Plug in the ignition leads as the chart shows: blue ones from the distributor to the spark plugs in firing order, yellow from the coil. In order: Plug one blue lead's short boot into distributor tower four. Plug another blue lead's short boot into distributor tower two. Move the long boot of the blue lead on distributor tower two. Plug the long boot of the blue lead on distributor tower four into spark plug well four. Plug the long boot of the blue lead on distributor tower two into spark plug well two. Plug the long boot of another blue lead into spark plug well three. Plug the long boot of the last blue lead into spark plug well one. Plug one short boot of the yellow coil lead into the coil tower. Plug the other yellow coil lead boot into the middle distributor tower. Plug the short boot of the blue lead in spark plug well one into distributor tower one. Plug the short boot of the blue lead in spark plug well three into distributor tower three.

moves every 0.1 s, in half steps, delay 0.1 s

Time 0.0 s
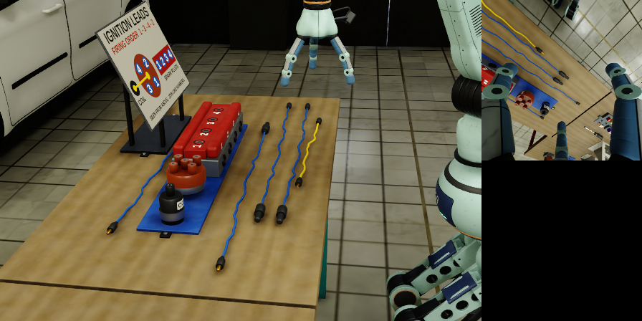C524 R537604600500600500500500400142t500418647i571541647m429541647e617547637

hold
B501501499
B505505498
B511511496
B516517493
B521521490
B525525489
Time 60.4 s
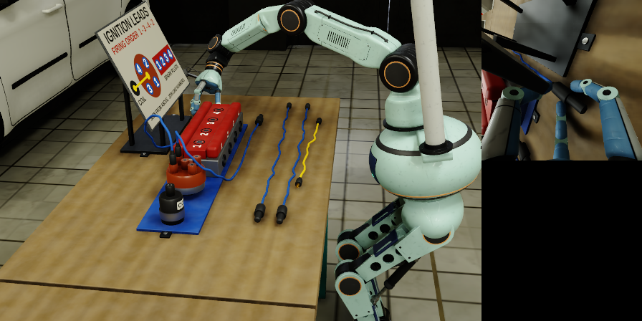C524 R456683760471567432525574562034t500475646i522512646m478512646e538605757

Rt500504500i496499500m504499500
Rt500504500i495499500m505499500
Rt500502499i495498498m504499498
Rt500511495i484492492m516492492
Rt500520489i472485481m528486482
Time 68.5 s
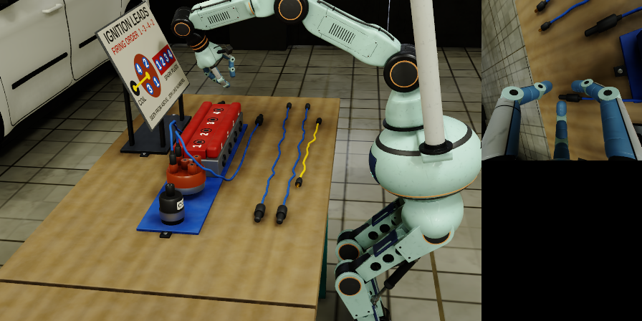C524 R478658765547582534434558452036t500474646i523513646m477512647e532590726

R480510492511456489500
R479510494513458490500
R477512493512458492500
R477516493514458493500
R480522492516458493500
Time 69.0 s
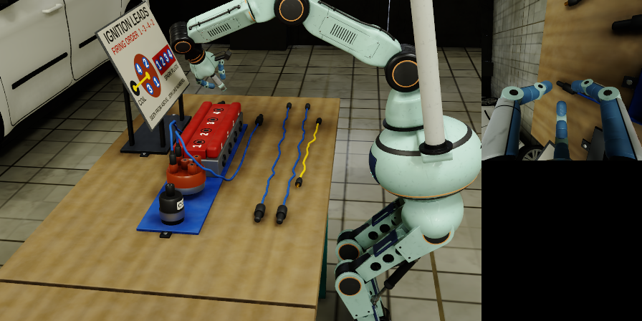C524 R472661764537574557460568438036t500474646i523513646m477512647e532589719

R480528492513460494500
R485536494508474497500
R492540499
R497528501502498501500
hold
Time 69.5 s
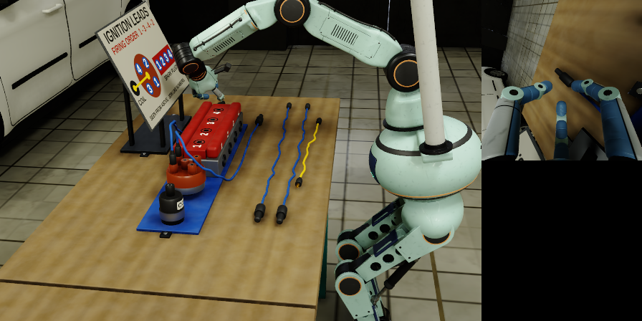C524 R468669764525567570478574436036t500474646i523513646m477512647e532589715

hold
hold
hold
R503508514
R508518529500498500500
R510530539500496500500
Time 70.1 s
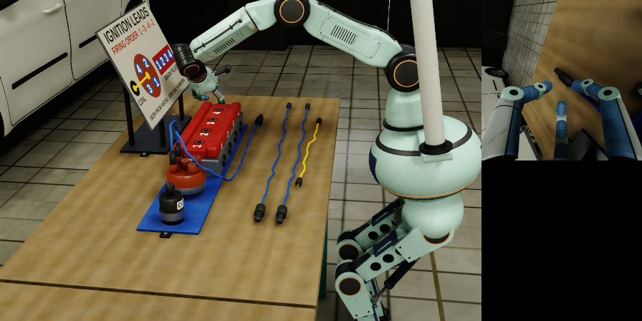C524 R468670765524567570478574437036t500474646i523513646m477512647e531589715

R510538539500496500500
R508540529500496500500
R504538517
R503532508
R501524503
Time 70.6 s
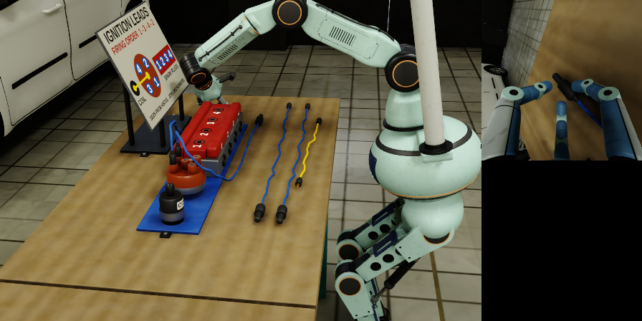C524 R471680773522567571480574436036t500474646i523513646m477512647e530592719

R500512500
hold
Rm500501500
Ri500501501m500502500
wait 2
R500504500i500501501m500502500
R502508501500498500500
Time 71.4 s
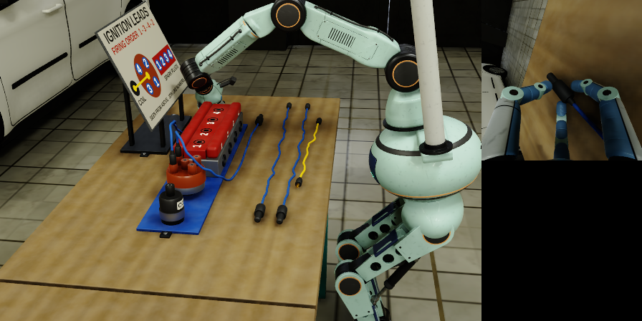C524 R471683773522567571480574436035t500474646i522512647m478512646e530594719

Ri500502501
hold
Ri501504501m500504500
Ri501505501
Rt500504501i495501501m504501501
Ri496500501
Rt500505500i495499500m504500501
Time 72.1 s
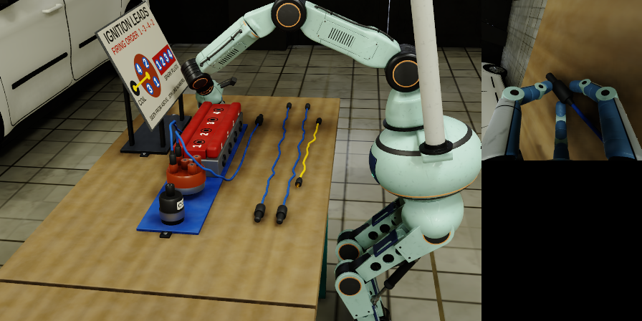C524 R471683773521567571481574436031t500476647i520510647m478511646e530593719

Rt500505500m505499500
Rt500507497i492497496m507498497
Rt500517492i479489488m520490489
Rt500525485i469483478m530484479
Rt500523487i471484480m529485480
Ri472486480m529486480
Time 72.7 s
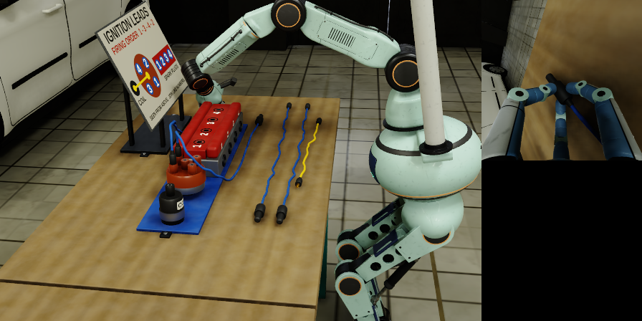C524 R471684773521567571481574436020t500483645i515507645m482508645e530593719

Ri470486479m531486479
Rt500521488i469486477m532485477
R502502501498500499500m533485476
R513494499
R531482497
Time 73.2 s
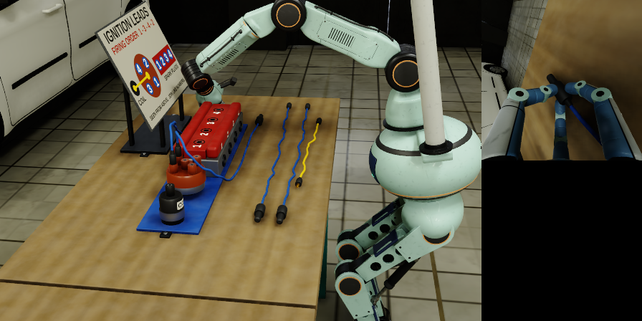C524 R471683773522567571481575436018t500484644i515506645m482507645e530593719

R549464502t500519490i469486477
R557446508t500516492i468486477m533485477
R555426498496502500500t500515492i469487477m532486478
R550412488490506503500t500514492i470488479m531487479
R542414482481512505500t500513493i471489480m530488480
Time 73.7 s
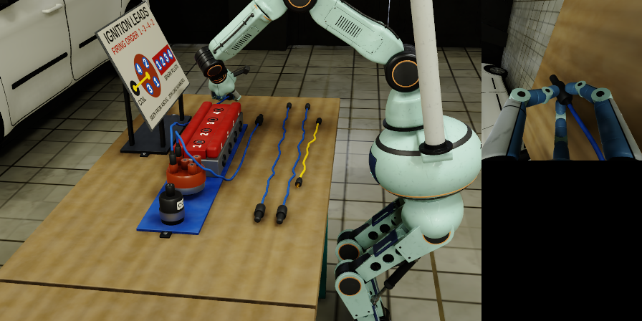C524 R483672773521568570481573435016t500487643i515507645m482508646e540577719

R532424480473516509500t500512494i472490482m529488481
R522434478470518510500t500511495m528489482
R516440476470518512500t500510495i473491483
R509450471469518513500m528490483
R503454467469518513500t500509496i474492484m527490484
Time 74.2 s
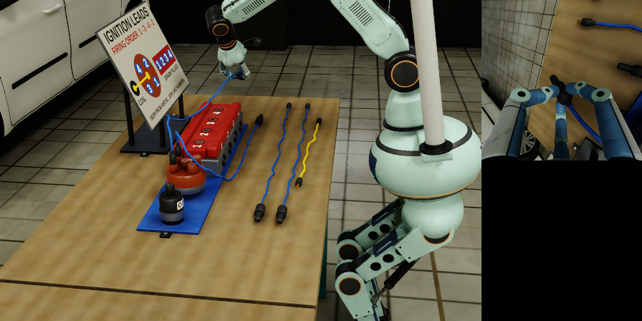C524 R492652767522584550466555424017t500487643i515507645m482508646e555562720

R498462462471518514500i474493484
R494468461470518516500t500508496m527491484
R491472462471518519500t500508496i474493485m526491484
R490476461471518519500t500507497i475494486m526492485
R486480460471518519500t500506497
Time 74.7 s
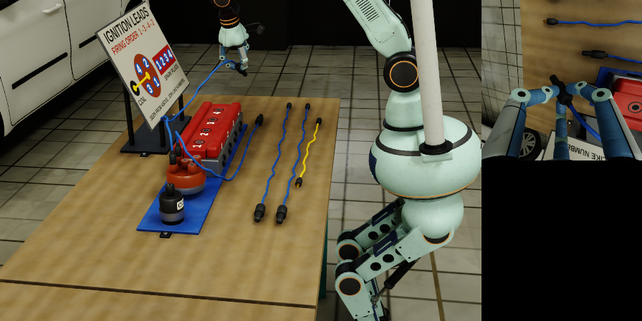C524 R491643756515596522446526420017t500487643i515508645m482509646e562557720

R484482459473518519500t500505498
R485484457474518522500i475494486m525492485
R485486457474518522500
R482490458476516523500
R481492456478516523500t500504499i476495487m525493486
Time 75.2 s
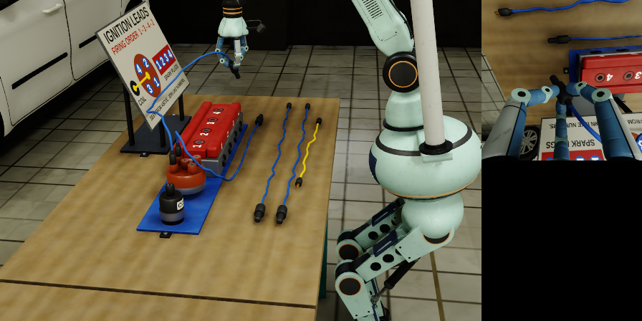C524 R487638744497600496431496428017t500487644i515508646m482509646e568553720

R482492454478518523500i476495486
R481494451477518525500t500503499
R478498446478516528500i476496487
R476504441481516527500t500501499i477496487m524494487
R476520441481516525500i478497488m523494488
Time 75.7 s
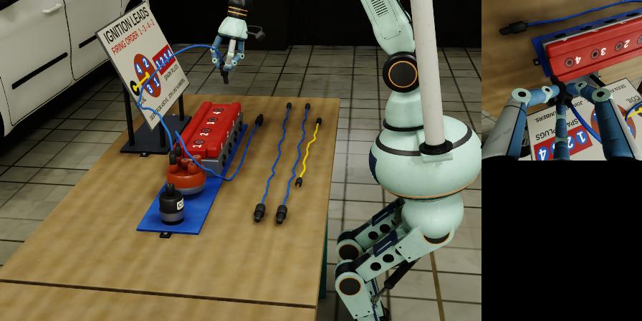C524 R480637730472594479425465444018t500487644i515508646m482509646e576549718

R477538445484514524500t499500500m523495488
R485546468490510515500t500502500i474495485m526493485
R496544488t500504499i472493483m531490481
R501528498499500502500t500505498i472493482m530491481
R500510500t500503499i474495485m527493484
